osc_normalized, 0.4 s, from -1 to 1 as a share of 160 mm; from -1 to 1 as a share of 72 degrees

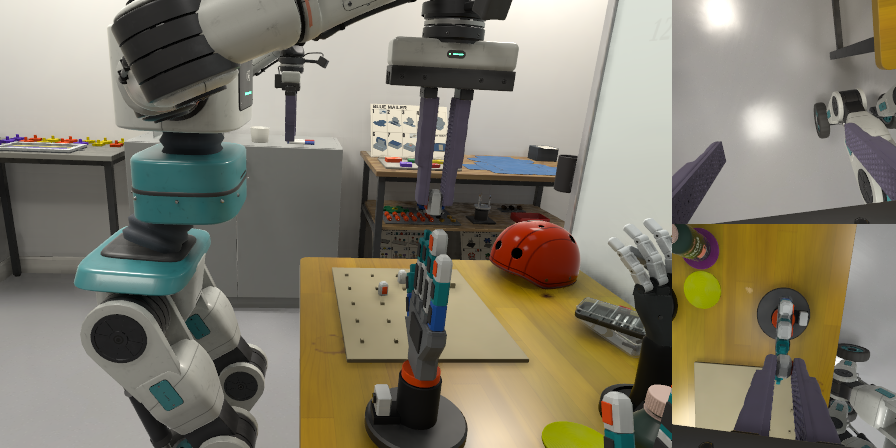R 415 -439 309, 0 1 -100, -100 4 0, 17. L 220 381 275, 0 0 -100, 0 -100 0, 128. Base. Camera 265 -973 432, 7 95 -29, 100 -5 5

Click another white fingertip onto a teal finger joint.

[0.003, -0.021, -0.093, 0.000, -0.002, 0.022, 1.00, 0.000, 0.000, 0.000, 0.000, 0.000, 0.000, -1.00, 0.000, 0.000, 0.000]
